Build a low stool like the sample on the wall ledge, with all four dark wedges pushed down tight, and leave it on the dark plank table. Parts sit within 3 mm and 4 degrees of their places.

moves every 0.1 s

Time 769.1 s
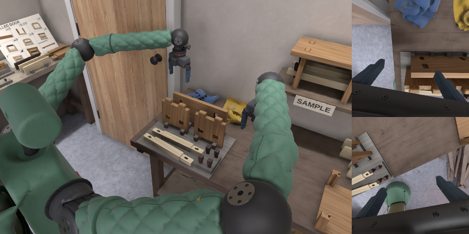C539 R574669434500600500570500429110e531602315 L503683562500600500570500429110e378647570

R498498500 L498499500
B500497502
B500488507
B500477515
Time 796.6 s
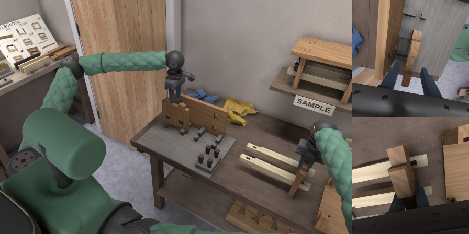C539 R632718437496600503584505446020e602646313 L498695527501600500445500416046e373656537

L499525500500499500500
L499534500
L499535500e504518503
L498529500500500501500e505513502
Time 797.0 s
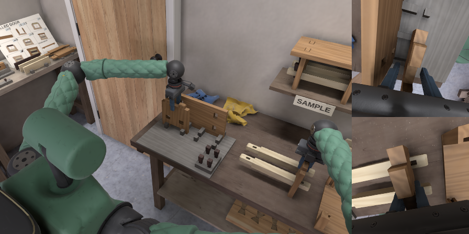C539 R632718437496600503584505446020e602646313 L499707528500600500446500416046e372662538

L499519499
L499511499
L499504499
hold
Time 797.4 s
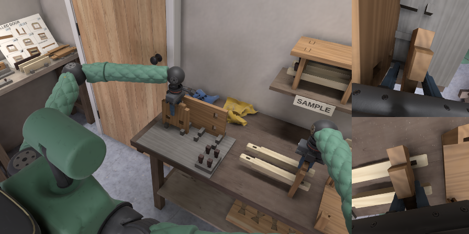C539 R632718437496600503584505446020e602646313 L499715527499600500446500416046e373665539

hold
L499499500500500499460
L499499500500500499460
L498499500500500500460
L498498500500500500471
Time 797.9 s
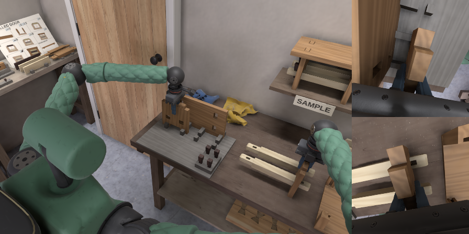C539 R632718437496600503584505446020e602646313 L499715527500600500446500416020e372665539

hold
hold
hold
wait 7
L499487499
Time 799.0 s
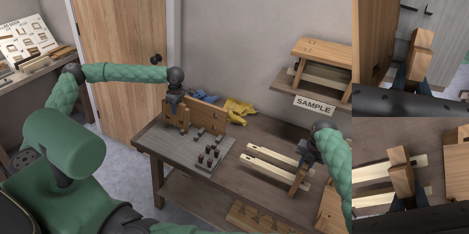C539 R632718437496600503584505446020e602646313 L498715528500600500446500416020e372665539

L500476499
L503467495501497500500
L507464489500494500500e516482497
L514470480500488500500
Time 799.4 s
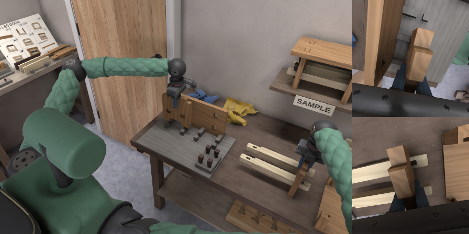C539 R632718437496600503584505446020e602646313 L501701525500600500451500413020e375659538

L520481474500484500500
L523489470500482500500
L523490469500481500500e532492496
L524490468500481500500e534489494
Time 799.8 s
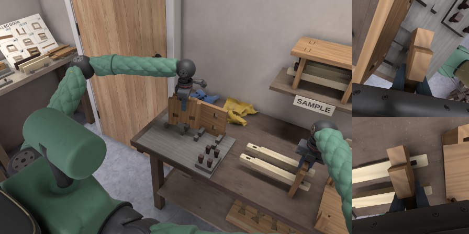C539 R632718437496600503584505446020e602646313 L511697512499600500477500403020e386654536

L524489469500481500500e534489493
L524489470500482499500e534492493
L524490471500482499500e534492492
L525492474500482500500e535492491
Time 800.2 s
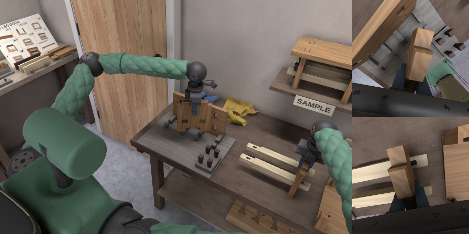C539 R632718437496600503584505446020e602646313 L521694500500600500501500400020e399648533

L527494476500481500500e537492489
L529496480500481500500e537495489
L531497482500481500500e538497488
L531497484500482499500e538497487
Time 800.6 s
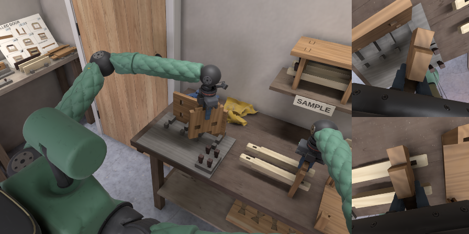C539 R632718437496600503584505446020e602646313 L536693490499600500533500406020e413644528

L531498484500482499500e538496485
L530497484500482500500
L531497484501481500500
L531498484501481499500
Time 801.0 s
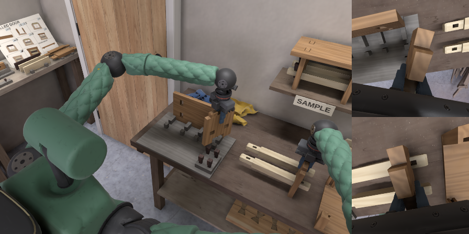C539 R632718437496600503584505446020e602646313 L550693483499600500558501418020e427641521

L531498484500482499500
L531498484500482500500e536500480
L530498484500482500500e537499478
L529502484500484499500e534503480
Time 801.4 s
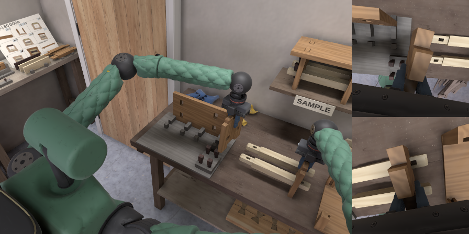C539 R632718437496600503584505446020e602646313 L564693476499600500578501437020e441639513

L526510488500487499500e531509483
L519521493500491500500e526516488
L514531497e523522492
L511537499e519525495
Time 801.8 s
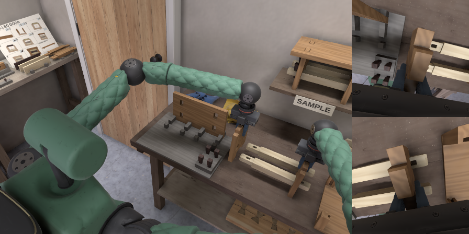C539 R632718437496600503584505446020e602646313 L572705474499600500584501446020e450644509

L509536499500500499500
L507528499
L505517499
L501506500
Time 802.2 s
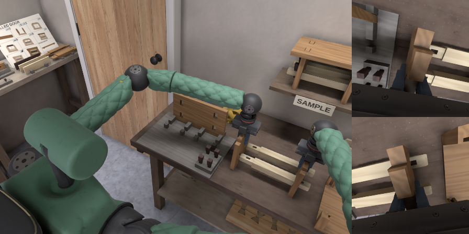C539 R632718437496600503584505446020e602646313 L575716473499600500584500446020e454651508

L499500500
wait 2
L499498500
L500498499
L502499498501500499500
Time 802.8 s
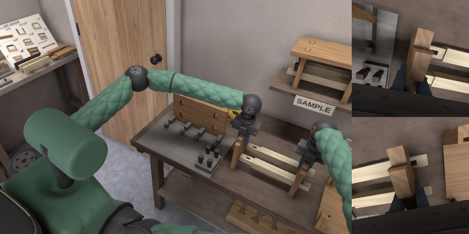C539 R632718437496600503584505446020e602646313 L576717474500600500584500446020e454652508

L504498496
L507498494
L510498492
R497500500500500500500 L514499489e522506484
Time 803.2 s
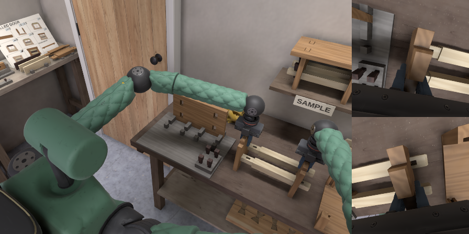C539 R632718436496600503584505446020e602646313 L579717471500600501584500446020e457652506

L516498488e523505482
R497500500500500499500 L516498487
R496500501499500499500 L515498488
R495500501499500498500 L512499490
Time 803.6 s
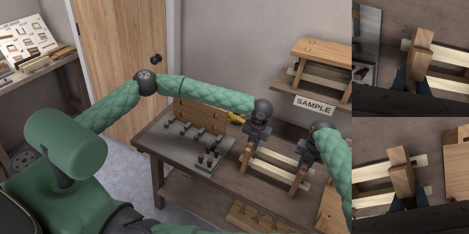C539 R632718437497600502584503445020e602645314 L586718467500600501584500446020e464653500

R496500501499500499500 L507498494
R496500501500500499500 L504498496
R497500501500500500500 L502498497
L500498499500500499500
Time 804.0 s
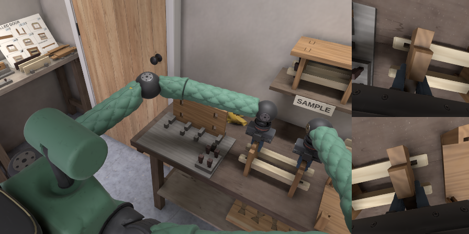C539 R631718437500600500584500445020e602644315 L589718464500600501584501445020e467654498

hold
hold
L500499499500500499520
hold
hold
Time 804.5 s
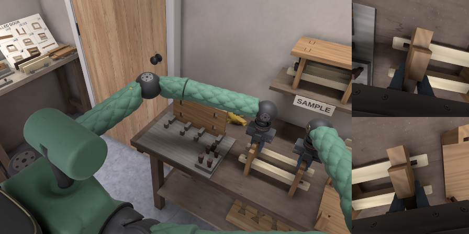C539 R631718437500600500584500445020e602644315 L589718464500600501584500445026e467654498

hold
L498499500
hold
L498494500
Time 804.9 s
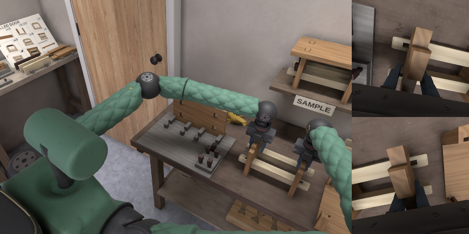C539 R631718437500600500584500445020e602644315 L590718464500600501584500445040e467654498

L498485500
L498472500e504492493
L497460500500501500500e503484491
L494457501500504499500
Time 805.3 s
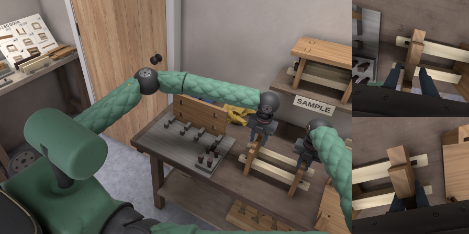C539 R631718437500600500584500445020e602644315 L589707464501600501583500445040e466648497

L489468502500508498500
L484481504500512497500
L480492504501516497500
L478498505501518496500e484505516
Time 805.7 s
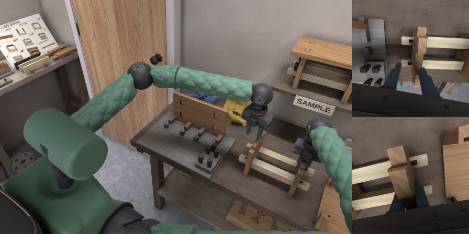C539 R631718437500600500584500445020e602644315 L583699466505600501573497432040e459644502

L477500504501519496500e482506517
L477501504500519497500e484509516
L477503504500519497500
L477505505501518496500
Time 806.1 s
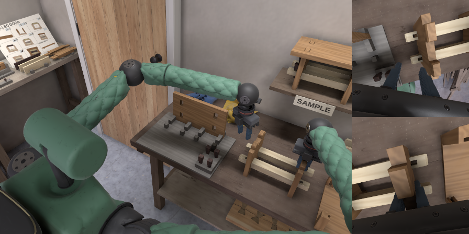C539 R631718437500600500584500445020e602644315 L573700468511599499547494412040e448646511

L477508505501518496500
L477510504500519496500
L478511504500518497500
L477511504501518497500e482515514
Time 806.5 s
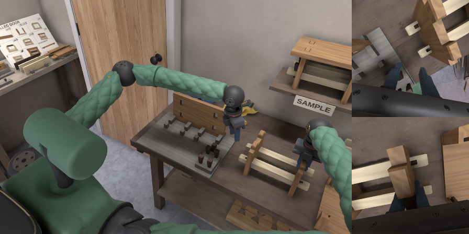C539 R631718437500600500584500445020e602644315 L565704470516599497525493403040e438652519

L477511504501519496500e481515514
L476511504501519496500
L477511504501518496500
L477511504500518496500
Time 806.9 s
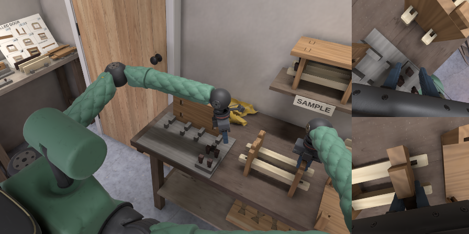C539 R631718437500600500584500445020e602644315 L555710472520598494497494400040e428657526

L476512504500519497500
L477512504501519497500
R498500499 L477512504501519496500e480518510
L477511504501518496500e480516509
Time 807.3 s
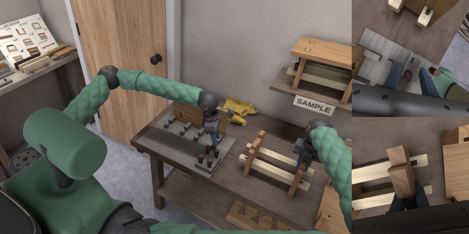C539 R631718437500600500584500445020e602644315 L545716474523596488465497406040e417664531

L476511504501518496500
L480509503500516497500
L485506502500511498500
L491503501500507499500
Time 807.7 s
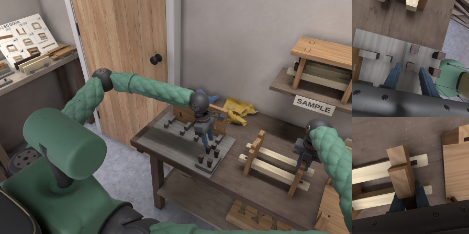C539 R631718437500600500584500445020e602644314 L537720476524596484447499415040e408670535

hold
hold
hold
L499507499501500500500
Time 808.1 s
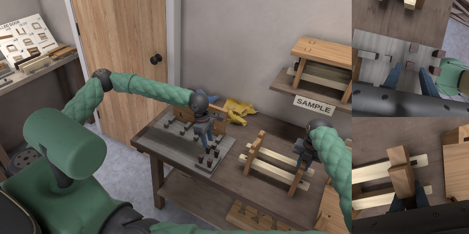C539 R631718437500600500584500445020e602644315 L537721476524596483446499416040e408671535

L499516499
L499520499501499500500
L499518500e503509500
L499513500e505507499
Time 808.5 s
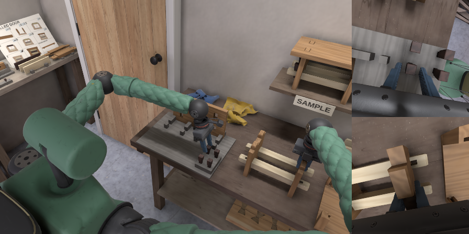C539 R631718437500600500584500445020e602644315 L537729476524596484446500416040e408674535

L499507500
hold
L498500499
L498498499500500499460
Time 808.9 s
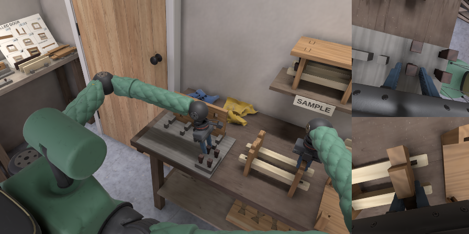C539 R631718437500600500584500445020e602644315 L537731476524596485446500416040e408675535

hold
L499498500
hold
hold
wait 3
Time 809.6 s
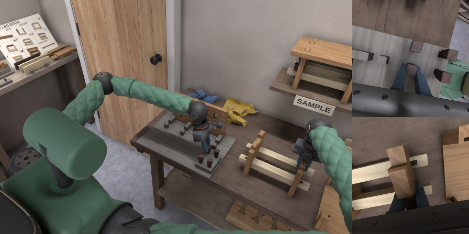C539 R631718437500600500584500445020e602644315 L537731476525596485446500416019e408675535

L499490500
L499479500
L500465500
L502457500e508481496
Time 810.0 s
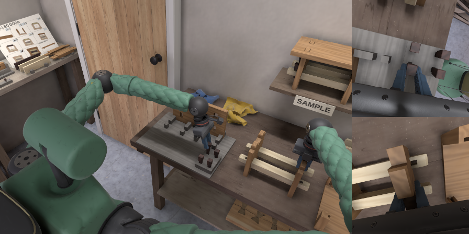C539 R631718437500600500584500445020e602644314 L537725476525596484446500416019e408672535

L512459500e515481494
L525469500e524489492
L539484502499500498500e535501489
L549493502e542506486
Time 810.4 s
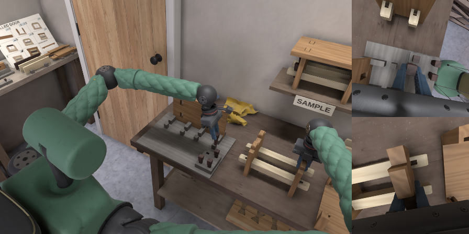C539 R631718437500600500584500445020e602644315 L545710476525596484446500416019e416665531

L553498503499501497500e547509483
L553498502499501497500e547509481
L554499503498500497500e547510479
L551499503499500497500e544509478
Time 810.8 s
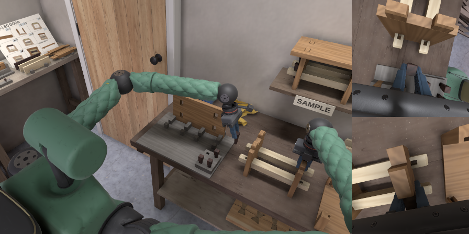C539 R631718437500600500584500445020e602644314 L571709477528594481445499416019e435667524

L545501502499500497500e542510478
L536502501
L524505500
L512506498
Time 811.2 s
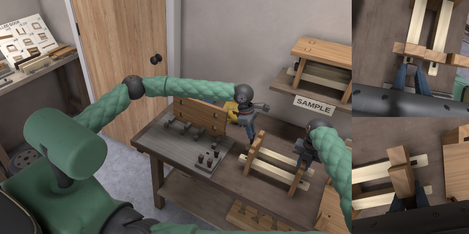C539 R631718437500600500584500445020e602644315 L588711477529593480445499416019e448669517

L506505498
L503503499500500499500
hold
hold
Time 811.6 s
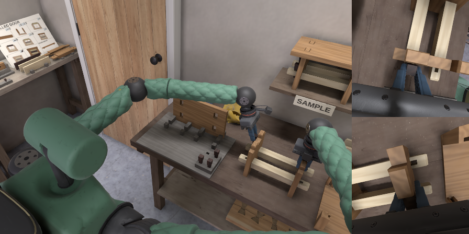C539 R631718437500600500584500445020e602644314 L590713477530593480445500416019e449671516

hold
hold
L499499500
L499500499
L499501499
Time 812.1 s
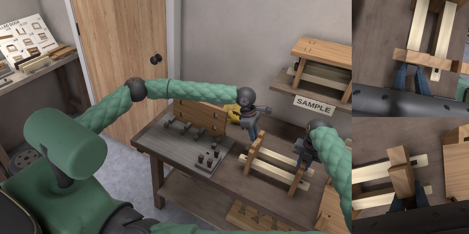C539 R631718437500600500584500445020e602644314 L590713477530593480445500416019e449671516

L499502499
L499503499
L499505499
L499506499
